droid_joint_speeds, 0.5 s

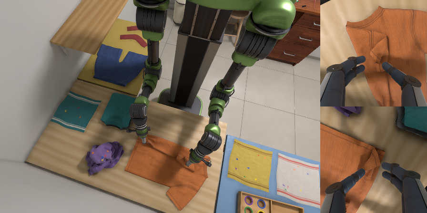R joints -6 -4 118 14 -77 160, 482 -152 96, 0 0 -100, -89 -46 0, 37, tips 0 -28 145, 12 26 146, -12 27 147. L joints -5 2 113 13 -77 161, 521 162 100, 0 0 -100, 91 -42 0, 37, tips 0 28 146, 12 -27 146, -12 -27 146. Torso joints 587. Base. Camera 685 5 1081, -39 -11 -91, -31 95 1

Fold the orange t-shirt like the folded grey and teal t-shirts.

[-0.04, -0.10, -0.05, -0.05, 0.17, 0.05, 0.70, 0.000, 0.000, 0.000, 0.000, 0.000, 0.000, 0.000, 0.000, 0.000, -0.03, -0.02, -0.14, 0.01, 0.15, -0.03, 0.70, 0.000, 0.000, 0.000, 0.000, 0.000, 0.000, 0.000, 0.000, 0.000, 0.000, 0.000, 0.000, 0.000]
